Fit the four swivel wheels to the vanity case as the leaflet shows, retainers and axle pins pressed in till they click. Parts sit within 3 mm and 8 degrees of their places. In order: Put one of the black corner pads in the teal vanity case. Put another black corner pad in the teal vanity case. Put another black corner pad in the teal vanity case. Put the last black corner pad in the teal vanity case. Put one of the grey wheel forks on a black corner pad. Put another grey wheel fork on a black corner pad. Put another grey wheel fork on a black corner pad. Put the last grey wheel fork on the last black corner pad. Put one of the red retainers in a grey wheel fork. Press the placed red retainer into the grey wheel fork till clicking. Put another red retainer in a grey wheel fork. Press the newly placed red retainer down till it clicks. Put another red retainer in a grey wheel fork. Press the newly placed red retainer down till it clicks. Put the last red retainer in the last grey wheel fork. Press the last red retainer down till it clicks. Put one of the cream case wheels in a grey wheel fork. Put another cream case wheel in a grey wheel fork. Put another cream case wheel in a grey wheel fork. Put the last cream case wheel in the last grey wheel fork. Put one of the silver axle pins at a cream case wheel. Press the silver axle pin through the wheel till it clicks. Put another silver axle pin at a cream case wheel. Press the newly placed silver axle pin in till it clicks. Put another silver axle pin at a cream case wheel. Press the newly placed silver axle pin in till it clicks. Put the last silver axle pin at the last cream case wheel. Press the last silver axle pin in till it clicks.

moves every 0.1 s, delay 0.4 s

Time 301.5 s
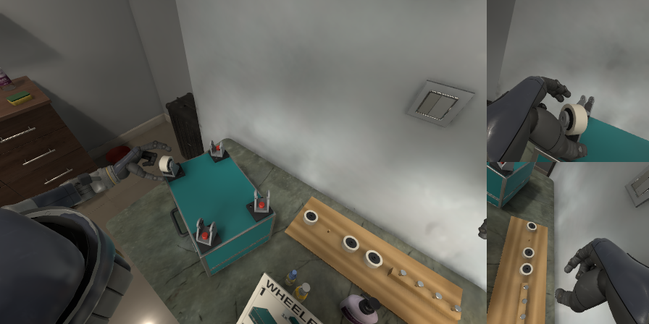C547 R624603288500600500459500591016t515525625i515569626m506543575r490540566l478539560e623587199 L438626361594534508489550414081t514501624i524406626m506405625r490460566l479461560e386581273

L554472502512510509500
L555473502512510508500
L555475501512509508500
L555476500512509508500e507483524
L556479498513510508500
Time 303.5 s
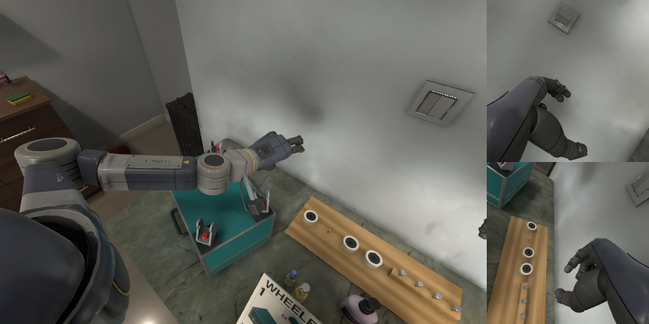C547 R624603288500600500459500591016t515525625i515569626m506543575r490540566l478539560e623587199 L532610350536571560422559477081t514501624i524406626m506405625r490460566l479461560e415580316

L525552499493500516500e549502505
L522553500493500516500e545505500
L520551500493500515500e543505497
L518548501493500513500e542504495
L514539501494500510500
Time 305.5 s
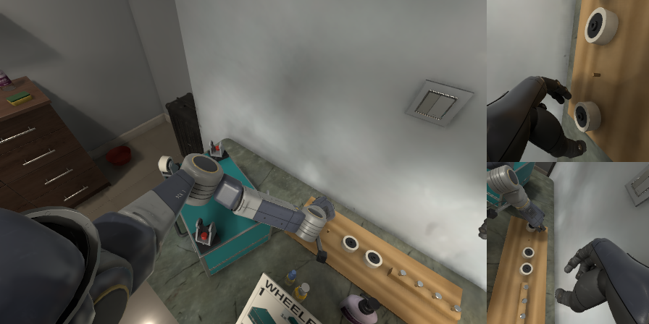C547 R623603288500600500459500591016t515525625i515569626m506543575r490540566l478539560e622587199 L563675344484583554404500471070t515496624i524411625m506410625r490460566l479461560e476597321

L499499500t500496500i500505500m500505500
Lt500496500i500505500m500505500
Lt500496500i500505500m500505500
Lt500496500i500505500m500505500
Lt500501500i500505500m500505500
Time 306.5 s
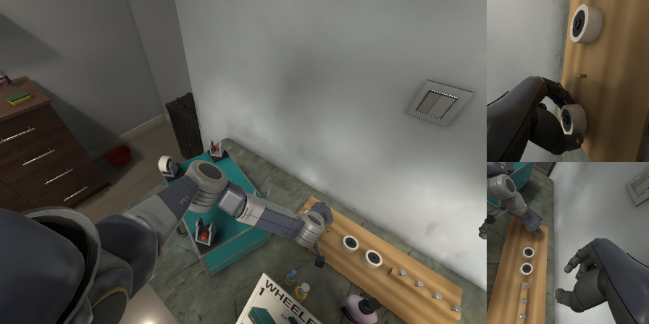C547 R623603288500600500459500591016t515525625i515569626m506543575r490540566l478539560e622587199 L563681343484583554404500471046t515486624i524425626m506425626r490460566l479461560e477599319

Lr500500497
L499497500r500500497l500500498
L499489500m500516495r500500497l500500498
L499478501499499500500
L497466509497493498500r500499497l500499498e495484510
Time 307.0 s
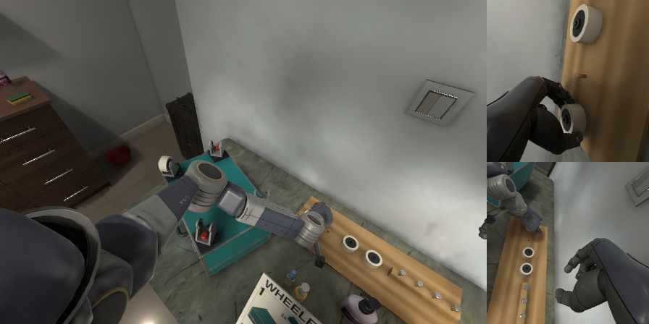C547 R623603288500600500459500591016t515525625i515569626m506543575r490540566l478539560e622587199 L563681343484583554404500471043t515483624i524426625m506425625r490460562l479461556e477599319

L495458518495487496500e494482511
L494454527492481494500e494481511
L492454533489476492500t502468491r500499499l500499499e495481510
L490455535489474492500
L486458534489474492500
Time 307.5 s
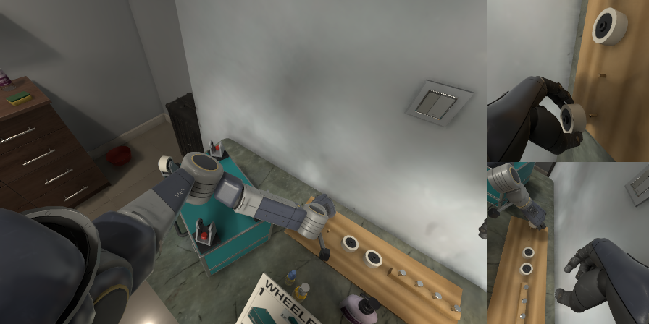C547 R623603288500600500459500591016t515525625i515569626m506543575r490540566l478539560e622587199 L563672345483584551405501467043t515483624i524426625m506425625r490460558l479460553e475596321

L480459532489476490500r500499499l500499499
L473459532490478487500e476489508
L466460532492481483500e463492507
L459462530494484481500e452499503
L454465528494484479500e449504498
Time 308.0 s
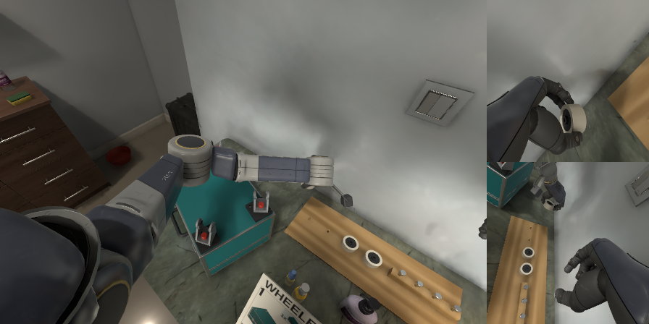C547 R623603288500600500459500591016t515525625i515569626m506543575r490540566l478539560e622587199 L557646362479595523432502427043t515483624i524426625m506425625r490458557l478458552e472586326

L452469525494484479500e449508493
L448473523494484478500e449512487
L444478519493485478500e450517480
L441483517492490478500e451519474
L439487514493497479500e454519470
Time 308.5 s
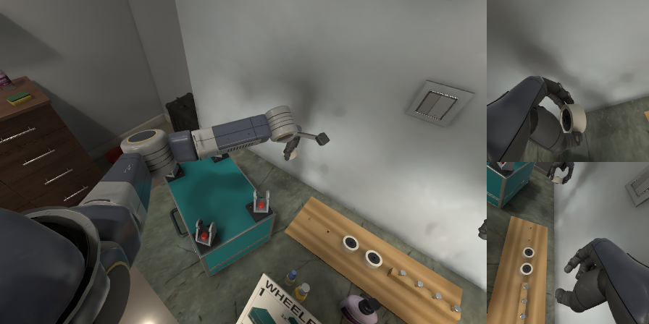C547 R623603288500600500459500591016t515525625i515569626m506543575r490540566l478539560e622588199 L538626378509599506462509408043t515483624i524426625m506425625r490458556l478458551e450584328

L437490512493500480500e460519467
L437493510493500481500e469519467
L437497508494500481500e477519468
L438500505494501481500e485519472
L441501504494501481500e492516478
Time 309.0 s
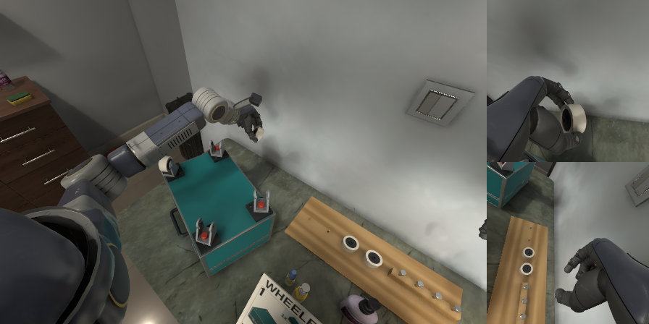C547 R624603288500600500459500591016t515525625i515569626m506543575r490540566l478539560e623587199 L509616387547588498483507402043t515483624i524426625m506425625r490458556l478458551e423593316

L446501503494501483500e496511486
L458500502496501487500e498505493
L471500501497500491500
L486499500498500495500
hold
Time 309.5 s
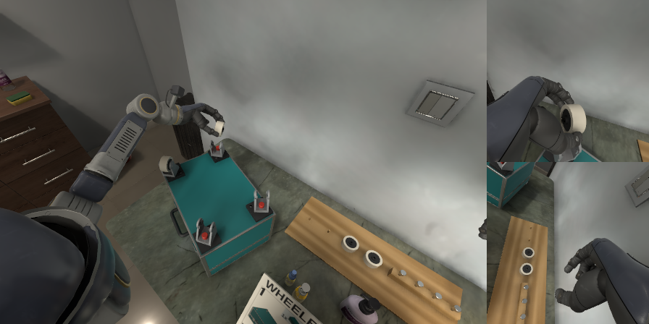C547 R624603288500600500459500591016t515525625i515569626m506543575r490540566l478539560e623587199 L476614391575565489484502401043t515483624i524426625m506425625r490458556l478458551e412603300

hold
hold
L500500499
hold
L502500497500500499500
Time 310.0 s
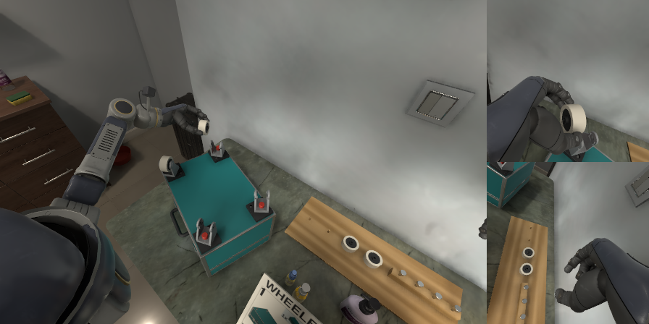C547 R624603288500600500459500591016t515525625i515569626m506543575r490540566l478539560e623587199 L466614391582555486483500401043t515483624i524426625m506425625r490458556l478458551e411605297

L506501494500500497500
L511501489499499494500
L516502485498499492500
L516503484499499492500
L513502487499499493500
L509503491499500495500
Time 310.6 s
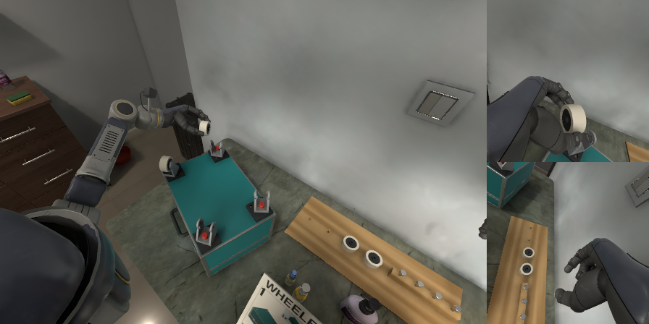C547 R624603288500600500459500591016t515525625i515569626m506543575r490540566l478539560e623587199 L467614391582555486483500401043t515483624i524426625m506425625r490458556l478458551e412606297

L504506496
L500508499
L499508499e500500499
L500506499
L499502499
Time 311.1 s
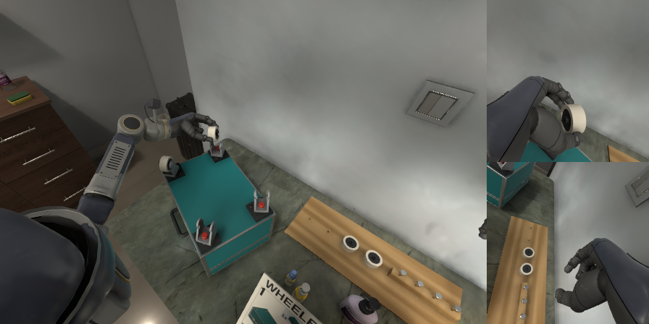C547 R624603288500600500459500591016t515525625i515569626m506543575r490540566l478539560e623587199 L475615384589543486485500401043t515483624i524426625m506425625r490458556l478458551e415614291

hold
hold
hold
L500500499
L500502499500499500500
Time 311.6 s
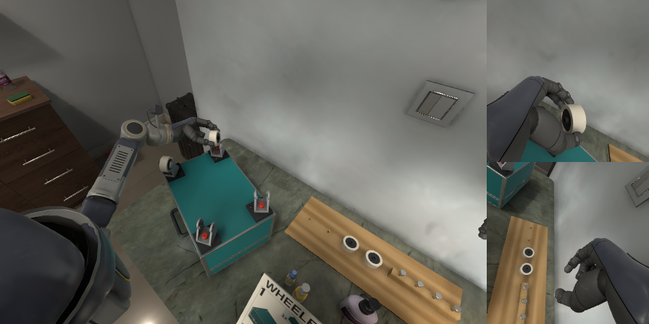C547 R624603288500600500459500591016t515525625i515569626m506543575r490540566l478539560e623587199 L476619384589542486485499401043t515483624i524426625m506425625r490458556l478458551e416615290

hold
L499501499
L498501499
L498501499
L499500499501500502500
L501499499502500507500
L502499498502500510500
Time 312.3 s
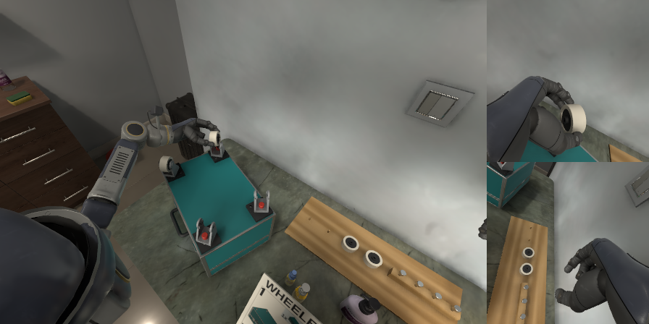C547 R624603288500600500459500591016t515525625i515569626m506543575r490540566l478539560e623587199 L476620384590542487485499401043t515483624i524426625m506425625r490458556l478458551e416615289

L503499498502500510500
L503499498502500507500t504468491
L501501499
L500503499500500501500
L500504499
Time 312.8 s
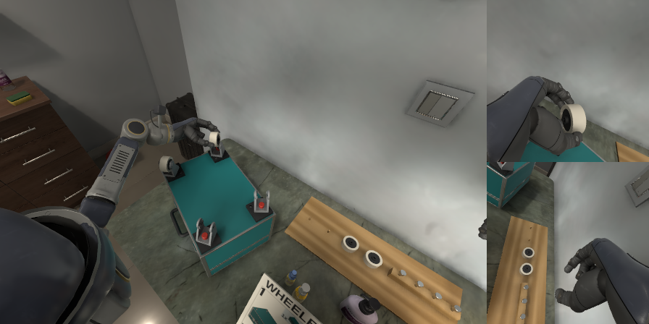C547 R624603288500600500459500591016t515525625i515569626m506543575r490540566l478539560e623587199 L476621384586550487485500401043t515483624i524426625m506425625r490458556l478458551e415614290

L500505499
L499505499
L499505499
L499505499
L500505499
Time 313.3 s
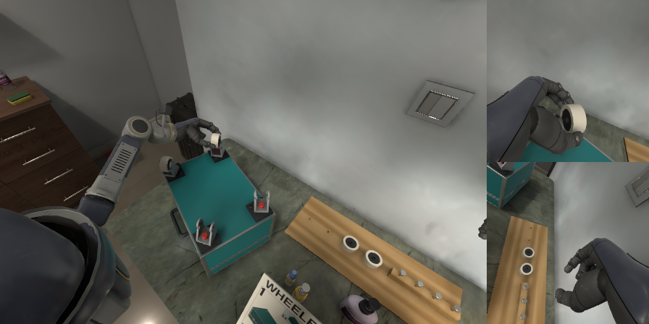C547 R624603288500600500459500591016t515525625i515569626m506543575r490540566l478539560e623587199 L476622384582556488485500401043t516483624i524426625m506425625r490458556l478458551e414614290

L500505499
hold
L499501499
hold
Lt501468490
